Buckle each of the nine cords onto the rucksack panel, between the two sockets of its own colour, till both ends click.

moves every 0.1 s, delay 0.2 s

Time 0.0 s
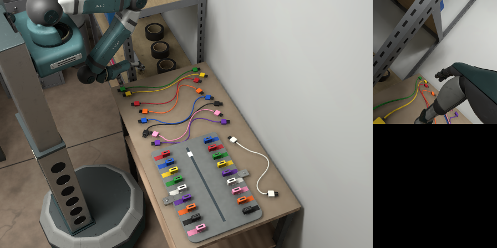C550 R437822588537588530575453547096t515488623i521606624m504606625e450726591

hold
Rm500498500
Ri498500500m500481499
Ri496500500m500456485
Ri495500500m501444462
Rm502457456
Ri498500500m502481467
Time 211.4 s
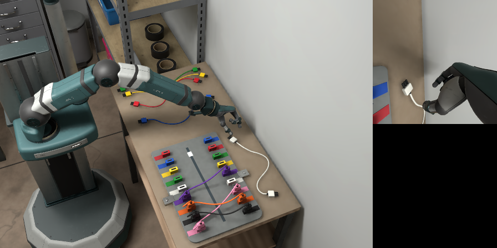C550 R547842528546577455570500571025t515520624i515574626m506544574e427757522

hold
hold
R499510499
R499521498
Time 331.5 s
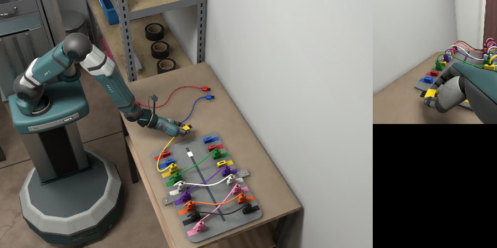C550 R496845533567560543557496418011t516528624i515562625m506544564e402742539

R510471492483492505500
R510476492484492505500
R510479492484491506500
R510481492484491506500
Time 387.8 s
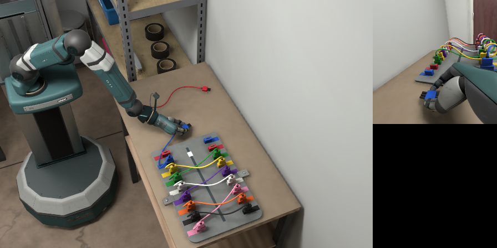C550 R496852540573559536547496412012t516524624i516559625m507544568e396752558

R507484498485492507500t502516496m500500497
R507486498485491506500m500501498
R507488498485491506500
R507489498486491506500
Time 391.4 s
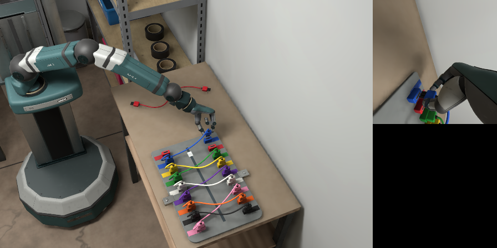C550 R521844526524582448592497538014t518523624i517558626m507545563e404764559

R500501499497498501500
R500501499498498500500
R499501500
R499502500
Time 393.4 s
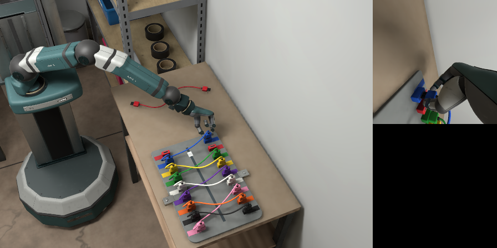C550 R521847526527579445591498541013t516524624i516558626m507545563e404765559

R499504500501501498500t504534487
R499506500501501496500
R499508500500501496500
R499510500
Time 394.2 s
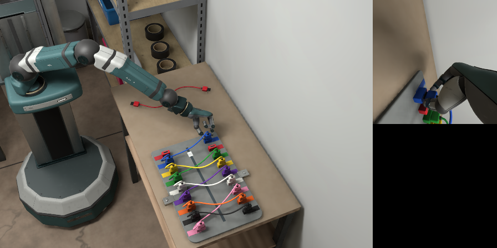C550 R520849526532577445591491540013t515524624i516558626m507545563e404765559

R501516499501501499500t502525492i505475488
R501517499t502522494i504478491
Rt503519495i504480492
Rt503517496i503481493
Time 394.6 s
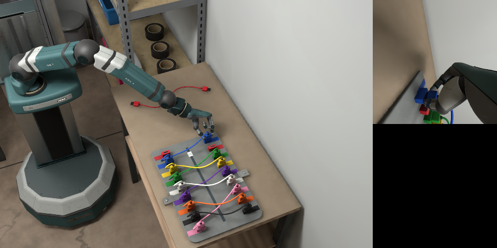C550 R520850526534576445591488539012t513525624i516559626m507545563e404765559

Rt504520495i503478491
Rt503525493i503474488
Rt503521495i503478491
R498509500t500507499i499491497
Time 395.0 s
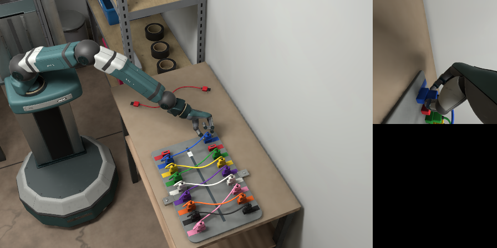C550 R520851526534576445591487539012t514525624i518559626m507545563e405766559

R496505499t500499500i499501500
R497503498t500496500i500502500
R498502499t500493500i500503499
R499501499t501489501i500513499m500499505
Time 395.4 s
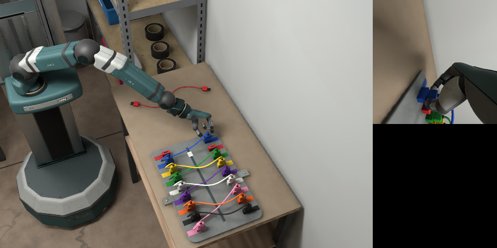C550 R519851526533577445591488539014t513526623i515563626m507545563e404765559

R499498500t501495500i500513498m500499504
R496489505500499500500t502500501m500499509
R493481512501499499500i500502500
R489479522505501498500i500498501m500500506
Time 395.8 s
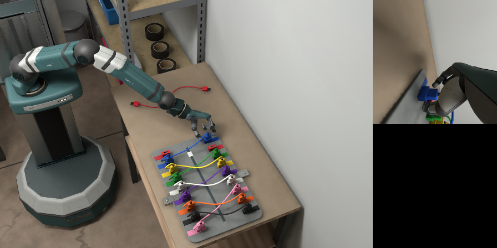C550 R519850526533577445591489539028t514517624i515575625m507544567e404764559

R486483530510503497500
R486490533514506496500i500498500
R487496533517507496500
R488500532517507496500
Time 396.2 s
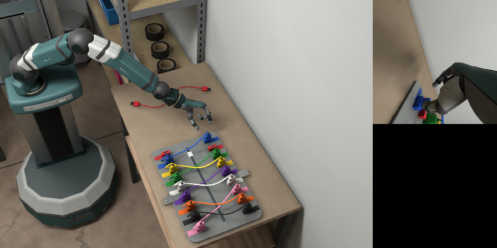C550 R514842537535581452592481535025t515519625i515575626m507543574e399755562

R489501533517507496500
R489501532518507497500
R488501532518507497500
R488502532518506497500
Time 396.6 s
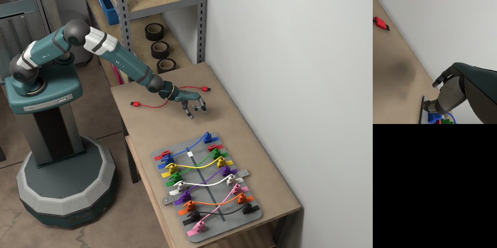C550 R509843551536589471593468518025t515519625i515574625m507544574e396749567

R488501533518506497500
R488502533518506497500
R488502532518506498500
R488503532518506498500
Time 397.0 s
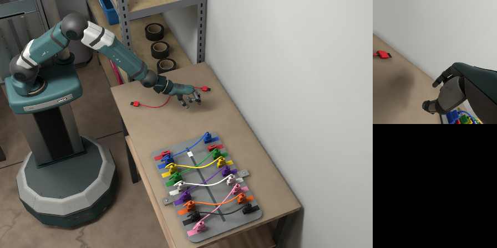C550 R504843566538592491592462499025t515519625i515574625m507544574e394745572

R488503533518505498500
R489502533518505499500
R489502533518505499500t500505500i500495500
R488503533519505499500
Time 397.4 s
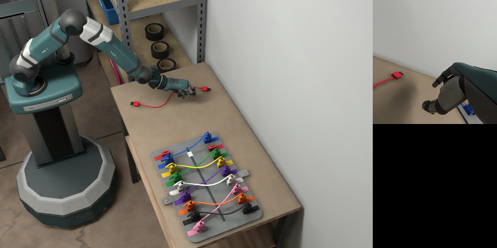C550 R499844581542590513590461481025t515519625i515574625m507544574e392743576

R488503533519505499500t500505500
R488503533518504500500t500505500i500495500
R488503533518504501500t500505500
R488504533519504501500t500505500i500495500
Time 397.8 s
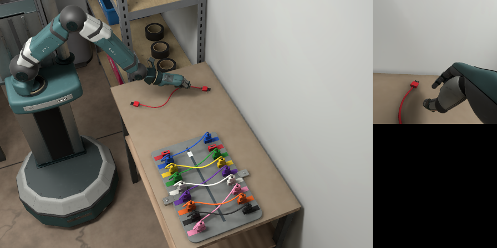C550 R494845595545583534588468464018t515524625i515570625m507544574e391742581

R488504533519504501500t500505500i500495500
R488505533519504501500t500505500i500495500
R488505533519503502500t500505500i500495500
R489507531517503502500t500505500i501495500
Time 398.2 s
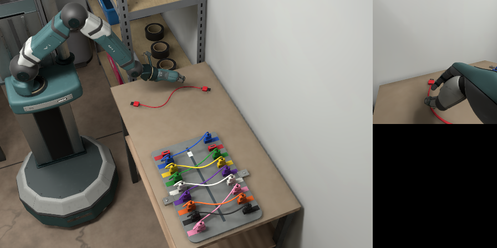C550 R489846610546571553585481451009t515530625i515564625m507544574e391743586

R490508528515502502500t500505500i501495500
R492508522512502502500t500502499i500499499
R494506516509501501500t500510497i501491497m500500499
R497504509t500501500i500499500m500500501
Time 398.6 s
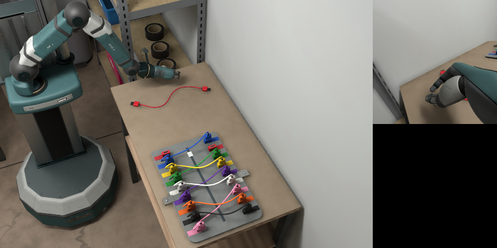C550 R485849623547558567583496445000t516536625i516558626m507544574e392745592

Rt500510497i501491497m500500499
Rt502518493i503483493m500500497
Rt503525488i505477488
Rt502516493i503485493m500500497 B501500500
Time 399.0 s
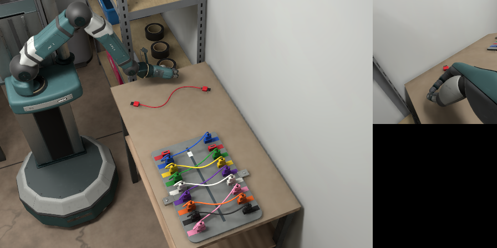C550 R484850626547554570583500444000t515541623i517553624m507544573e393747594

Rt500494501i499506502m499500503 B510500500
Rt500497500i499504501m500500502 B525500500
R500500498i499503501m499500500 B539500500
Rt500503499i500498499m500500498 B545500500
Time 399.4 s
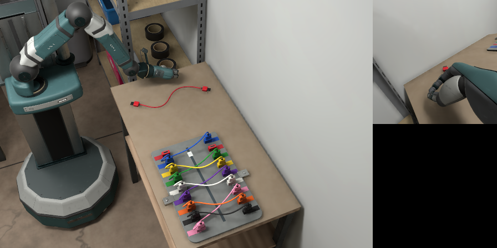C550 R484850624547554569583499444000t515541623i517554624m506543572e394747593

Rt501511496i502489496m500500497 B542500500
Rt502520492i503482491m500500497 B530500500
Ri503483492m500500497 B514500500
Rt502509496i501491496m500500497
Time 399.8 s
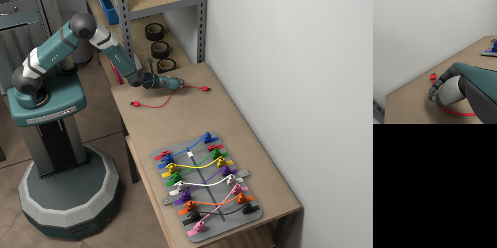C550 R491850607547554570583500444000t515543622i517553624m506544570e401747576

Rt501500500i499500500m500500497
Rt501495501i500504502m500500497
Ri499504501
hold
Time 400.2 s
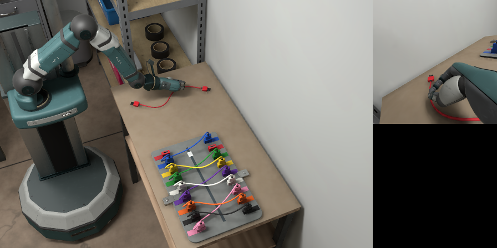C550 R492850606547554570583500444000t515543622i517554624m506544567e402747573

Rt501507497i501493497m500500501
Rt502517493i503484493
Rt503526488i504477487m500501500
Rt502521490i503480489m500501498
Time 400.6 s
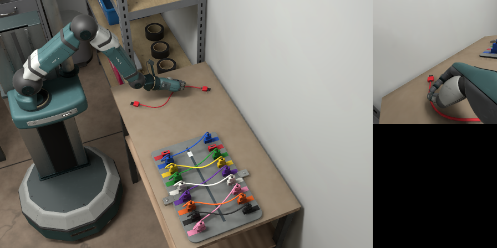C550 R492850605547554570583500444000t516542622i517554624m506544566e402747573

Rt502512494i501488494m500500497
Rt502504498i500496498m500500497
Rt501496501i499504502m500501497
Rt500493501i498506502
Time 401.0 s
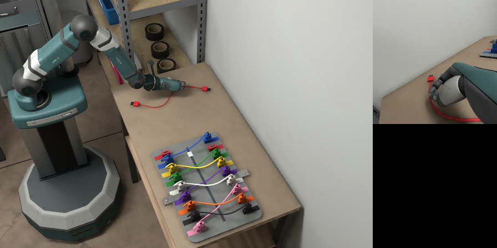C550 R492850605547554570583500444000t514545621i518553623m506544564e402747573

Rm500500502
Rt501505498i501494498m500499504
Rt503520492i504481491m500499504
Rt504528487i505474485m500500501
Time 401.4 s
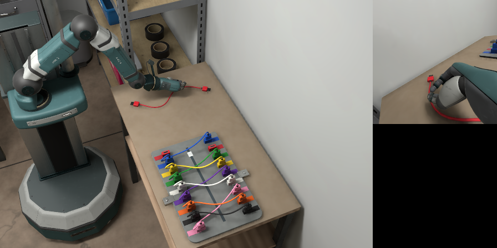C550 R492850605547554570583500444000t514539622i517559625m506545563e402747573

Rt503522489i502480488m500501498
Rt502511494i498489494m500500497
Rt505502499i501496499m500500497
Rt504494502i500503502m500501497
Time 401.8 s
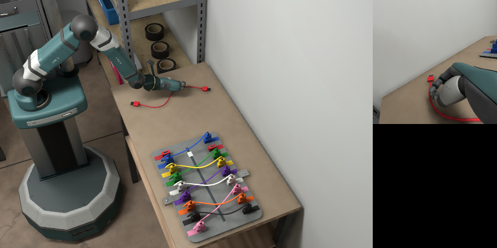C550 R492850605547554570583500444000t510549619i517552622m506545564e402747573

Rt502489503i497508503
Ri498507503m500500502
Rt501497501i499501500m500499505
Rt502513496i502485494m500498505
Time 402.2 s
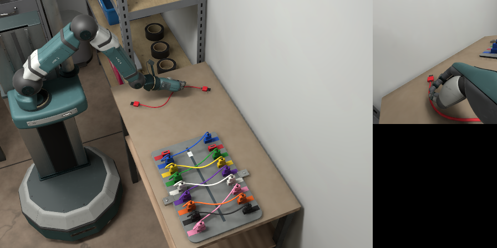C550 R492850605547554570583500444000t514541621i518558625m506546561e402747573

Rt504526489i505472485
R505501504t504526488i505474485m500500499
R513503510500499500500t504519491i504481490m500500497
R519508515500498500500t504510495i503489495
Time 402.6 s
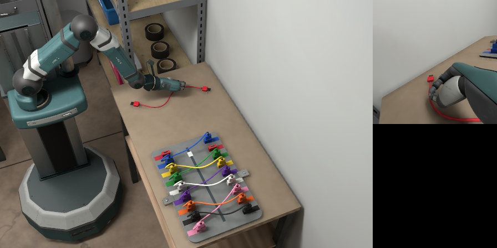C550 R492850606547554570583500444000t513545620i517553623m506544566e402747573

R523513518500498500500t504502498i502496499m500500497
R519516514t503494501i501504502m500501497
R510517506t501492502i499506503m500501499
R502513497m500500502
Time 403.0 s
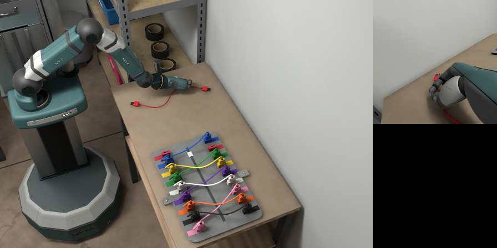C550 R501854612545554571585500447000t513545620i519554624m506544562e406753576

R501506492500501500500t501503500i500496499m500499505
R502501488500502500500t503517494i503481491
R503500486500502500500t504528487i505471483m500500502
R504500485500503500500i503476485m500501499
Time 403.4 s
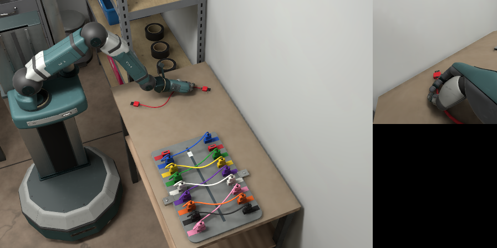C550 R502859611546554570584500446000t515541621i518555625m506544565e409758576

R505500484500503500500t504522489i500479487m500501498
R505501482500503500500i504478488m500501498
R506502482500503500500m500500498
R507502484500503501500t508520490
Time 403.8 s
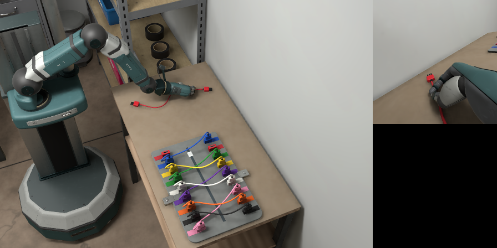C550 R504858605549554569582500443000t510547619i517550622m506545564e409758574

R507502485t508518492i505480489
R506502487499502500500t508516494i504482491
R505502489500502500500t507515495i503483492
R504503490t507513495i503485493
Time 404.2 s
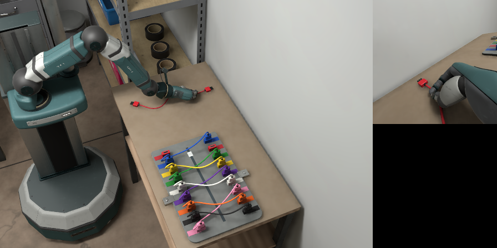C550 R507858598551554567580500439000t510547620i517550623m506545563e410758571

R503503491t507512495i503486493
R502499494500501500500t505491504i499504502m500499508
R500493498t506487504i499506502
R504486499t507473503i498517501
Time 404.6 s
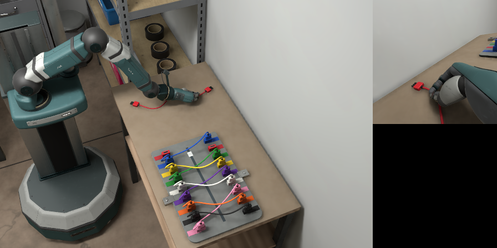C550 R509858595553554566578500438000t511546621i518551624m506545563e411759569

R509483498t502477501i498520500m500500506
R513487496499501500500t499485500m500500502
R514492494500501500500t498495500m500500502
R510496495m500500501
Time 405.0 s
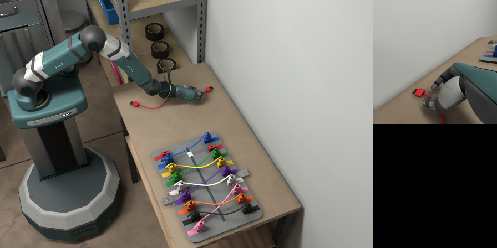C550 R512853594553554565578500437020t517522625i516569625m506543573e409756568

hold
R501500499
R500500499500500500500
hold
hold
